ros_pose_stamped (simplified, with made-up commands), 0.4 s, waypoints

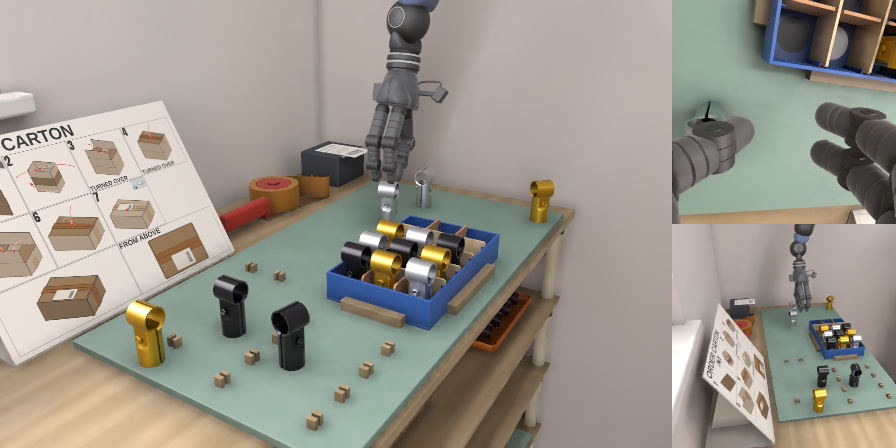R 65 -885 139, 24 6 -97, 94 22 25, 42, tips 0 -33 176, 15 32 178, -15 31 179. Base. Camera 949 -265 470, -70 -60 -38, -65 76 -1
pose: {position: {x: 0.0650, y: -0.8848, z: 0.1390}, orientation: {x: 0.615, y: 0.778, z: 0.100, w: 0.077}}
gripper: {position: 0.0421}
thumb: {thumb_x: 0.0000, thumb_y: -0.0331, thumb_z: 0.1764}
index: {index_x: 0.0152, index_y: 0.0316, index_z: 0.1783}
middle: {middle_x: -0.0152, middle_y: 0.0314, middle_z: 0.1786}
base: {forward: 0.0000, left: 0.0000, turn_left: 0.000}

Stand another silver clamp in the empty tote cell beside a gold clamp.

pose: {position: {x: 0.0078, y: -0.9251, z: 0.1323}, orientation: {x: 0.597, y: 0.793, z: 0.097, w: 0.072}}
gripper: {position: 0.0423}
thumb: {thumb_x: 0.0000, thumb_y: -0.0332, thumb_z: 0.1764}
index: {index_x: 0.0152, index_y: 0.0320, index_z: 0.1782}
middle: {middle_x: -0.0152, middle_y: 0.0315, middle_z: 0.1785}
base: {forward: -0.0001, left: 0.0000, turn_left: 0.000}
